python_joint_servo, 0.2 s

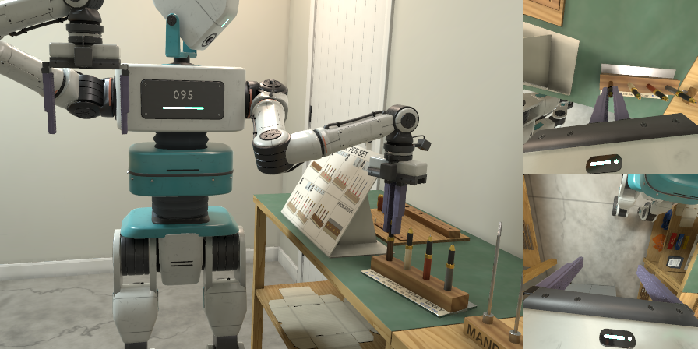R joints 126 49 -90 113 -57 105 -112, 349 -200 351, 0 0 -100, 0 100 0, 128. L joints 71 -13 74 108 -76 -106 -151, 359 479 119, 0 0 -100, 87 49 0, 11. Torso joints 389. Base. Camera 1437 -66 486, -96 20 -21, 20 98 3
right.servo_j([2.198, 0.850, -1.575, 1.966, -0.995, 1.828, -1.950])
right.gripper.move(0.128)
left.servo_j([1.241, -0.229, 1.293, 1.884, -1.318, -1.850, -2.632])
left.gripper.move(0.011)
torso.move(0.389)
base.move(0.000, 0.000, 0.000)

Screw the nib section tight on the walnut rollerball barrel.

right.servo_j([2.198, 0.848, -1.575, 1.964, -0.995, 1.828, -1.950])
left.servo_j([1.221, -0.226, 1.282, 1.884, -1.299, -1.860, -2.801])
left.gripper.move(0.021)
